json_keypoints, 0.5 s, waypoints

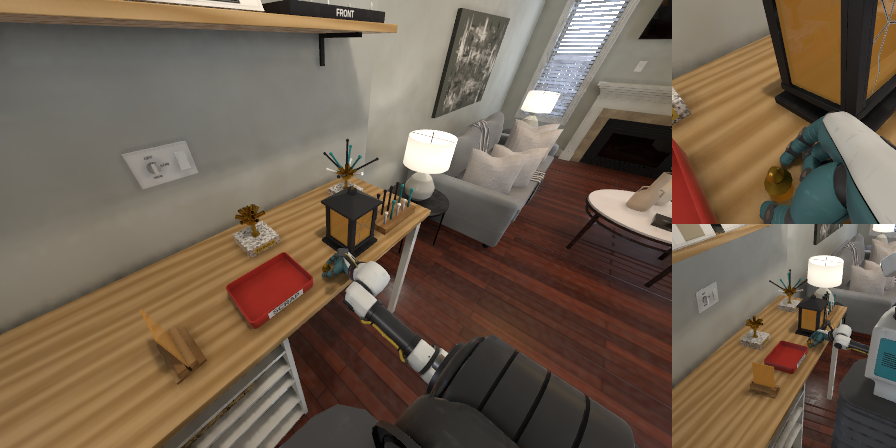R 492 -348 19, 57 47 -67, 64 -77 0, 26, tips 15 19 124, 15 74 126, 7 44 65, -10 42 58, -22 41 52. Base. Head -37 38. Camera 63 -57 625, 62 -47 -62, -61 -80 0
{"arm": {"points": [423.2, -404.6, 100.2, 477.1, -330.6, 19.3, 506.2, -365.7, 19.4], "thumb": [15.2, 18.6, 124.4], "index": [14.8, 74.5, 125.7], "middle": [6.8, 43.8, 65.5], "ring": [-10.2, 41.6, 57.8], "little": [-22.0, 40.8, 52.1]}, "base": [0.0, 0.0, 0.000], "head": [-0.650, 0.664]}

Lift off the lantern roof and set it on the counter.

{"arm": {"points": [412.7, -409.2, 161.6, 462.8, -334.2, 78.9, 494.5, -370.8, 79.0], "thumb": [15.3, 16.6, 124.3], "index": [14.8, 77.6, 125.6], "middle": [5.8, 43.5, 73.2], "ring": [-10.2, 39.9, 64.8], "little": [-21.4, 39.5, 57.7]}, "base": [-0.1, -0.1, 0.000]}
